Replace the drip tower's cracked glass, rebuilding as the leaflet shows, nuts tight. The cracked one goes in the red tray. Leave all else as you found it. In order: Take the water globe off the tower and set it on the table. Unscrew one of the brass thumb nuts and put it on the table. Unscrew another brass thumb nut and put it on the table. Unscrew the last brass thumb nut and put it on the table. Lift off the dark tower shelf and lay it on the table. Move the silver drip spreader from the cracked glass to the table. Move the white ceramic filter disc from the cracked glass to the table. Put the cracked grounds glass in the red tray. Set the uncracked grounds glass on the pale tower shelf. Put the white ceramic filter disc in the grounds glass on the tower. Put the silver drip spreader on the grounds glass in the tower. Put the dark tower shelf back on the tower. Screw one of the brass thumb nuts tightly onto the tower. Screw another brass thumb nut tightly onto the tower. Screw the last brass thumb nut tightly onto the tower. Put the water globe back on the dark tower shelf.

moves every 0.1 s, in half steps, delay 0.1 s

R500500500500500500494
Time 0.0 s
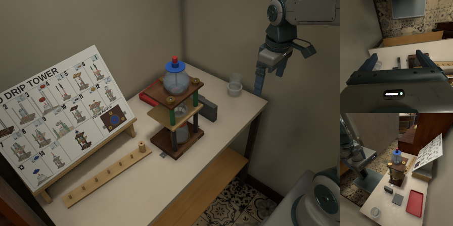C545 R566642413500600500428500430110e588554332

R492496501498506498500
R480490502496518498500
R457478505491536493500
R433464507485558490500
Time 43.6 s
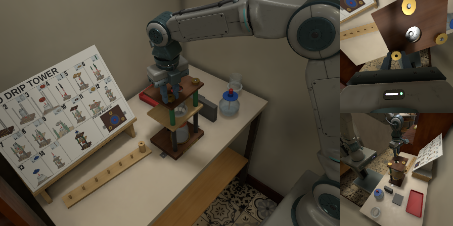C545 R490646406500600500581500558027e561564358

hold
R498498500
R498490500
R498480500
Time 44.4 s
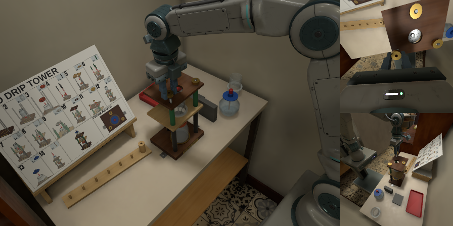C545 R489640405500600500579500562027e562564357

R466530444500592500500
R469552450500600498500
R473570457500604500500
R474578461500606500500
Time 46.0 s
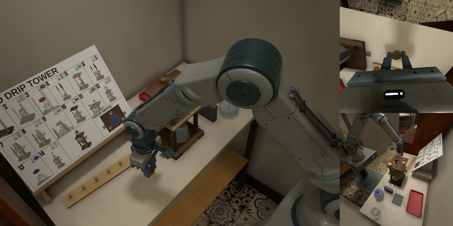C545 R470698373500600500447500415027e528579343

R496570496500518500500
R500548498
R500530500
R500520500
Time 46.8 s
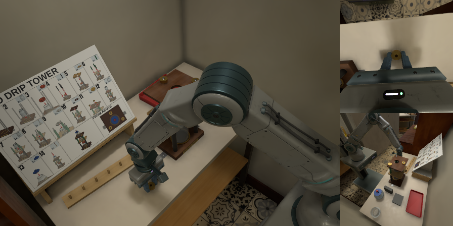C545 R469715371501600500432500427027e518588344

hold
hold
hold
hold
hold
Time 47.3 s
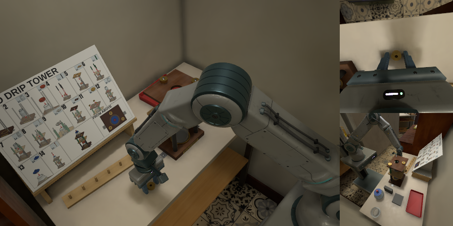C545 R469716371501600500432501427040e518589344

R500484500
R502466500500504500500
R509434505500520500500
R519410510500540500500
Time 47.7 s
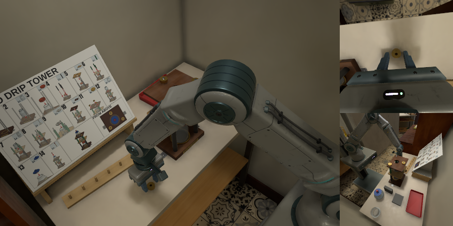C545 R469711371500600500430500429040e520587343

R530394515500566500500e553442462
R538392520500584500500
R542390523498594498500
R542390523498596498500
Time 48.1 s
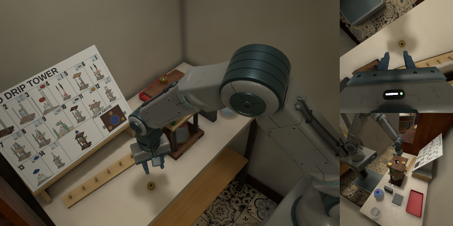C545 R475690375500600500405500470040e530576336

R542390523500596498500
R542392523500596498500
R541392525500596498500
R541392525500596498500
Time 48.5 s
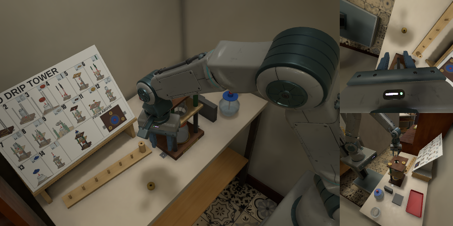C545 R484667379500600500407500536040e542567331

R543394529500598498500
R544398535500602498500e542482489
R545414551500604498500e525490495
R545432563500606498500e506498503
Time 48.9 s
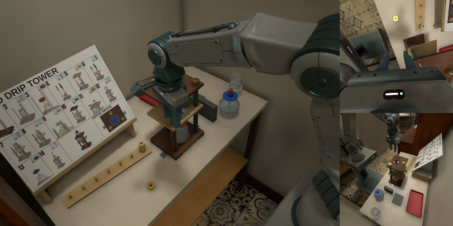C545 R492645386500600500453500588040e553561328

R547456582498608498500e485506512
R546474594498608498500e464516520
R545494604500604498500e446526530
R542508609500598498500
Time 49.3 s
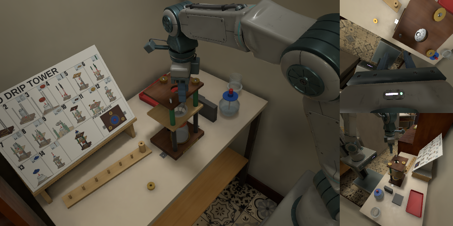C545 R502637403500600499526501597040e551562330

R540516607500592500500
R537516601500586500500
R530512576502564498500
R519508550502542498500
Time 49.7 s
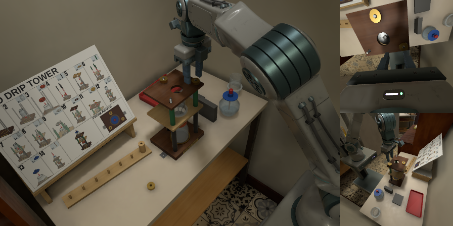C545 R510639424500600499578501562040e539570340

R508504521500520500500
hold
hold
hold
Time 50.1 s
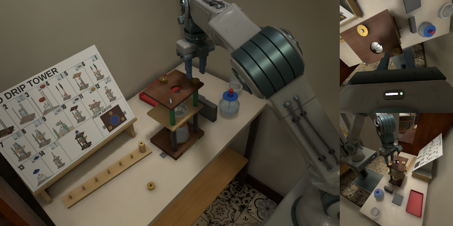C545 R511640428500600500586500551040e536573344

hold
hold
R500508500
R500518498502498500500
R500526498
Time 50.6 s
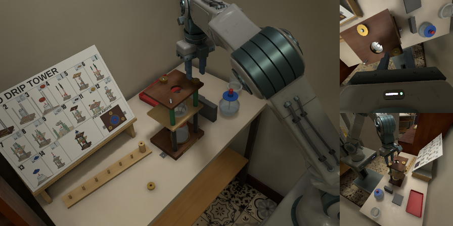C545 R511641428500600500586500552040e536573344

R498526496500498500500
R500526498
R500522500
R500512500
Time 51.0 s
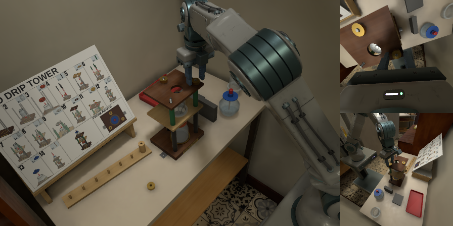C545 R511647428500600500585500553040e535573344

hold
hold
R500500500500500500460
hold
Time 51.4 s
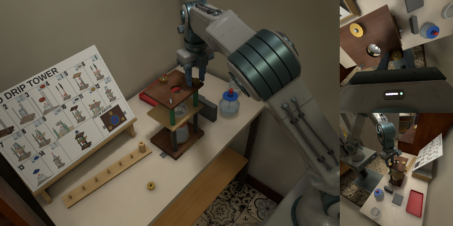C545 R511648428500600500585500553039e534574344

hold
hold
R500500500500492500500
R500500500500454500500
R500500500502412502500
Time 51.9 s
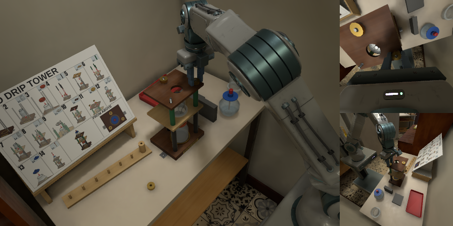C545 R511648428500600500583500556026e534574344

R498500500502390502500
R498500498502384502500
R498500498500384502500
R498498498500384502500
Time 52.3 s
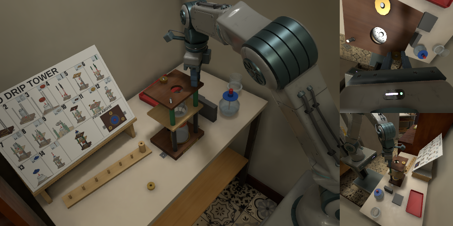C545 R511648428500600500520500598026e541570347

R498498498502384502500
R498498498502384502500
R498498498500384502500
R498498498500382504500
